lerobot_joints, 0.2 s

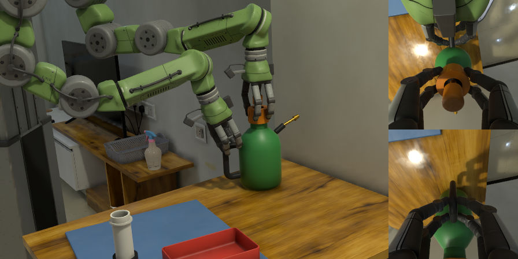R joints -25 -17 61 61 150 102 54, 519 12 131, 30 17 -94, -49 87 0, 10, tips 18 -13 146, 18 13 146, -18 13 146, -18 -13 146. L joints -15 19 60 24 47 -130 -3, 597 56 213, 0 0 -100, -42 91 0, 38, tips 19 27 146, 18 -27 146, -18 -28 146, -18 28 146. Torso joints 798. Base. Camera 692 -1362 580, -19 94 -27, 98 17 -8
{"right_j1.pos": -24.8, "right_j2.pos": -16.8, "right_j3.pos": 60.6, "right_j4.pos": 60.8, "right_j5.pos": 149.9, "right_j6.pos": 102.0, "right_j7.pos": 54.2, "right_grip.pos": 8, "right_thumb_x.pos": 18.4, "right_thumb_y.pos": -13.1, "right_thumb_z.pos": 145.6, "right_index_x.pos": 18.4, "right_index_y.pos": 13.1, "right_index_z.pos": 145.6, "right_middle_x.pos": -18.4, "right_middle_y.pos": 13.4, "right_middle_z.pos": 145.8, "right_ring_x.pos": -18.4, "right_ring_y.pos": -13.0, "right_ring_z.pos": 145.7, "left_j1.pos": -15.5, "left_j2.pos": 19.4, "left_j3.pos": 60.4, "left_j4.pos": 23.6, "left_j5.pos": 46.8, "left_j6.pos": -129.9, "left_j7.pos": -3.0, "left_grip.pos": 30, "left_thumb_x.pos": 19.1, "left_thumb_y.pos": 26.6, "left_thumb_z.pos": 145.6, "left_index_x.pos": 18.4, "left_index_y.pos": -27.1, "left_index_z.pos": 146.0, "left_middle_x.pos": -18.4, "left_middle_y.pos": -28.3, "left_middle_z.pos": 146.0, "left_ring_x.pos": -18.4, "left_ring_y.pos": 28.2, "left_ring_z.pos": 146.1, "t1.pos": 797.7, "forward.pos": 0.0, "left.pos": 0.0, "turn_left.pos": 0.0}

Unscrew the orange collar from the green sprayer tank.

{"right_j1.pos": -24.8, "right_j2.pos": -16.9, "right_j3.pos": 60.5, "right_j4.pos": 60.9, "right_j5.pos": 150.0, "right_j6.pos": 101.7, "right_j7.pos": 54.3, "right_grip.pos": 0, "right_thumb_x.pos": 18.4, "right_thumb_y.pos": 10.4, "right_thumb_z.pos": 132.8, "right_index_x.pos": 18.4, "right_index_y.pos": -19.9, "right_index_z.pos": 126.1, "right_middle_x.pos": -18.4, "right_middle_y.pos": -20.9, "right_middle_z.pos": 125.8, "right_ring_x.pos": -18.4, "right_ring_y.pos": 20.4, "right_ring_z.pos": 125.7, "left_j1.pos": -15.4, "left_j2.pos": 19.5, "left_j3.pos": 63.1, "left_j4.pos": 19.2, "left_j5.pos": 45.3, "left_j6.pos": -127.4, "left_j7.pos": 24.4, "left_grip.pos": 18, "left_thumb_x.pos": 18.4, "left_thumb_y.pos": 2.6, "left_thumb_z.pos": 136.3, "left_index_x.pos": 18.4, "left_index_y.pos": 8.3, "left_index_z.pos": 130.6, "left_middle_x.pos": -18.4, "left_middle_y.pos": 9.1, "left_middle_z.pos": 129.6, "left_ring_x.pos": -18.4, "left_ring_y.pos": -9.1, "left_ring_z.pos": 129.6, "t1.pos": 798.6, "forward.pos": 0.0, "left.pos": 0.2, "turn_left.pos": 0.0}
